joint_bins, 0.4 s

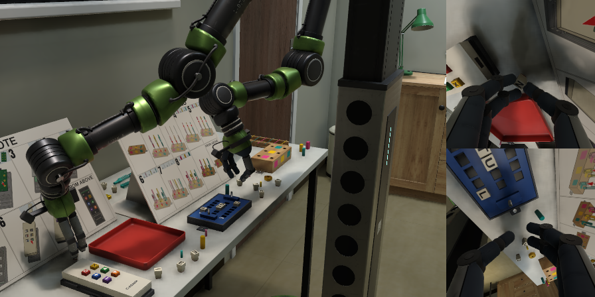R joints -68 10 78 29 -103 94, 202 141 87, 10 -32 -94, 94 -27 19, 17, tips 0 -18 145, 12 17 147, -12 17 146. L joints 58 30 39 34 -80 88, 378 609 35, -21 -11 -97, 86 -49 -13, 5, tips 0 12 146, 12 -15 147, -12 -5 145. Torso joints 762. Base. Camera -381 1338 604, 44 -84 -31, -88 -47 1

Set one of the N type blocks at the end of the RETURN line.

168 81 190 101 109 61 35 128 128 128 128 128 128 128 128 128 121 75 233 121 48 87 0 128 128 128 128 128 128 128 128 128 128 128 128 128
